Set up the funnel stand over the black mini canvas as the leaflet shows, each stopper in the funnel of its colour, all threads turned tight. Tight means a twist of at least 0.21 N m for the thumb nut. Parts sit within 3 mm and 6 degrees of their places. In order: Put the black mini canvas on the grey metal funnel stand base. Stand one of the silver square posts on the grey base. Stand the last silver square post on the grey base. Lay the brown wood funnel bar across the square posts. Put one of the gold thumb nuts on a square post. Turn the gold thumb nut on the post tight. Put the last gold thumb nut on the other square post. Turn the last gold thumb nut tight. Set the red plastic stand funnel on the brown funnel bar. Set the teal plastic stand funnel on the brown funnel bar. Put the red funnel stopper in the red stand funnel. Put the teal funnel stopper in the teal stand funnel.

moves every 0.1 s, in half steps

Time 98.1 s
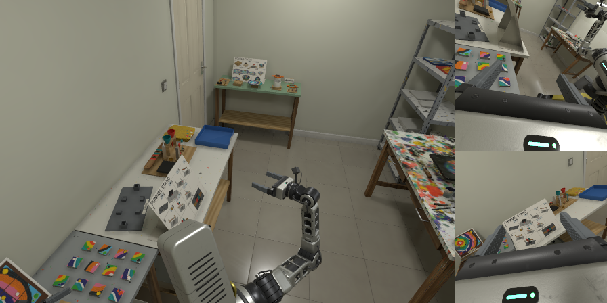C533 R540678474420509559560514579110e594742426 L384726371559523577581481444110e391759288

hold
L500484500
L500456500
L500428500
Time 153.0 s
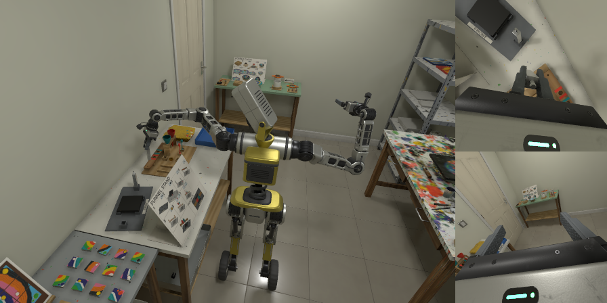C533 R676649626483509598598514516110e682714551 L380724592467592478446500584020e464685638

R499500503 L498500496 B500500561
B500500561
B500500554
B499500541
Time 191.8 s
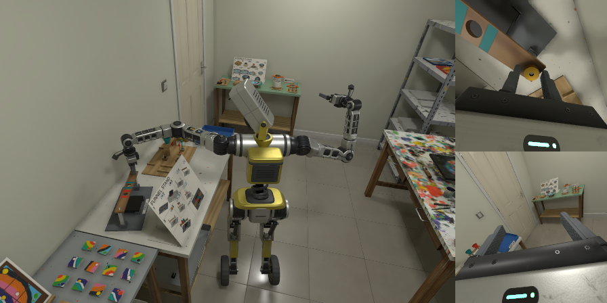C533 R659649648464509593593514535110e679714580 L367749570500600500443500582041e433690599

L500500500500396500500
L500500500500434500500
L500500500500476500500
hold
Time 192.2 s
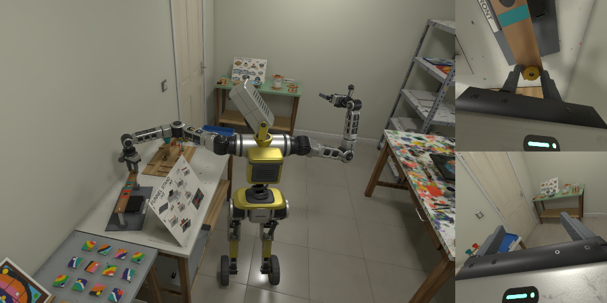C533 R659649648464509593593514535110e679714580 L367749570500600500410500544041e433690599

hold
L500500500500454500500
L500500500500408500500
L500500500500390500500
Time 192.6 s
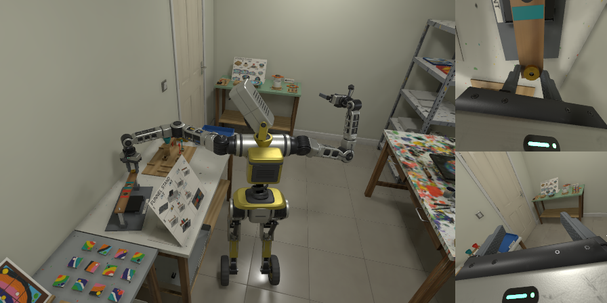C533 R659649648464509593593514535110e679714580 L367749570500600500401500513041e433690599

L500500500500388500500
L500500500500386500500
L500500500500388500500
L500500500500388500500e500508500
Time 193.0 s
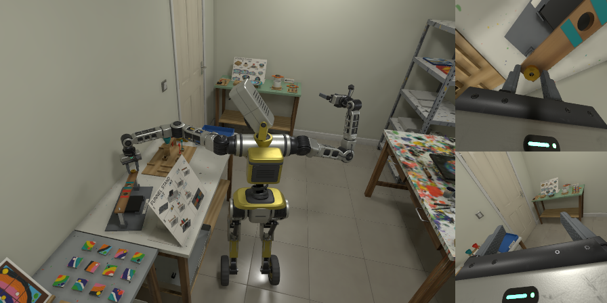C533 R659649648464509593593514535110e679714580 L367749570500600500424500435041e433690599

L500500500500388500500
L500500500500388500500
L500500500500402500480
L500500498500480500500
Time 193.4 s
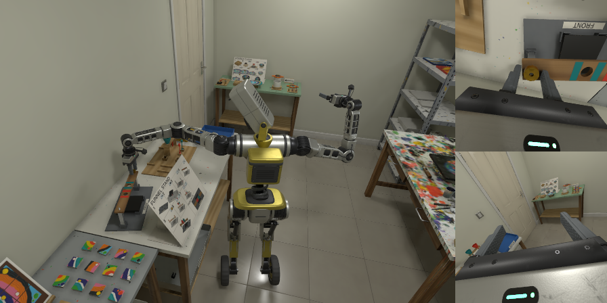C533 R659649648464509593593514535110e679713579 L367749570500600500493500400029e433691599

L500500500500564500500
L500500500500604500500
L500500500500612500500
L500500500500614500500e500506502
